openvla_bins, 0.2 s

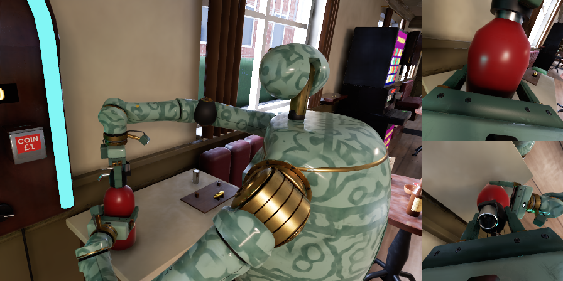R -291 119 861, -7 94 34, 32 34 -88, 52. L -298 228 903, 2 -32 95, 100 7 0, 93. Base. Camera 647, 6 -95 -32

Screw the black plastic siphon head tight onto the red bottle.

127 128 128 128 144 134 101 128 128 128 128 128 128 192 128 128 128
